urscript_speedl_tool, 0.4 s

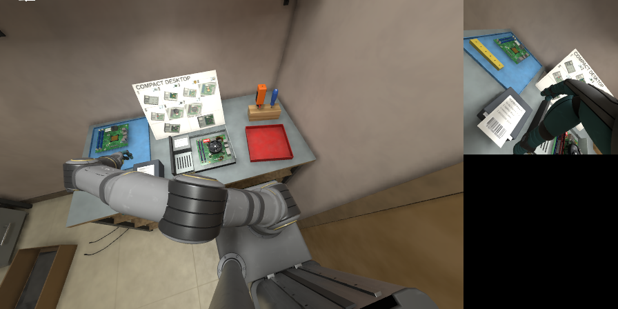R -383 519 241, 0 100 0, -28 0 96, 81, tips 13 -10 103, 18 89 104, 3 90 105. Base. Camera 744, 0 86 50, 100 0 0

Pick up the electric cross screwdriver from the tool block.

speedl(in_tool([-0.182, 0.090, -0.013, 0.01, -0.05, 0.03]), a=5)
rq_move(24)
set_thumb([0.000, 0.014, 0.001])
set_index([0.000, -0.015, 0.001])
set_middle([0.000, -0.012, 0.000])
set_base([0.000, 0.000, 0.000])
